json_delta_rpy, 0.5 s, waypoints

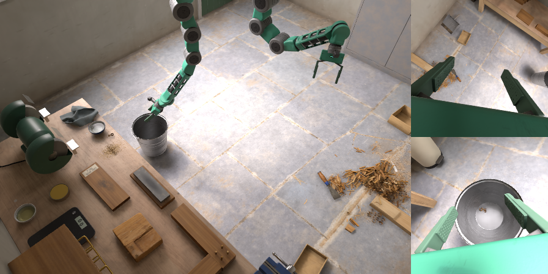R -35 -535 390, -18 -64 -74, -96 28 0, 104. L 464 450 1003, 49 -29 -82, -58 -82 -5, 104. Base. Camera 1683 -369 2147, -63 9 -77, 16 99 -1

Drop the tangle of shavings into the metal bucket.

{"right": {"position": {"x": 2.5, "y": 6.4, "z": 96.7}, "rotation": {"roll": -0.1, "pitch": 0.1, "yaw": 0.5}}, "left": {"position": {"x": 0.0, "y": -0.2, "z": 0.2}, "rotation": {"roll": -0.1, "pitch": 0.0, "yaw": 0.0}}, "base": {"forward": 0.0, "left": -0.1, "turn_left": 0.0}}
